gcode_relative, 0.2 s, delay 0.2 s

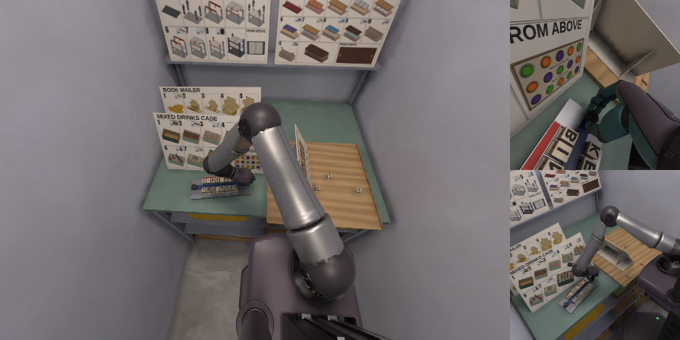R 453 230 44, 2 -3 -100, 21 -98 4, 19, tips 14 30 124, 24 62 125, 7 65 125, -10 43 56, -22 42 51. Base. Head 3 57. Camera 12 160 842, 54 2 -84, 5 -100 0

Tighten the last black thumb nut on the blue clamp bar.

G91 G1 X-0.6 Y0.1 Z0.9 A0.2 B0.1 C-1.1 S3.8
M100 (thumb) 0.7 1.4 -0.8
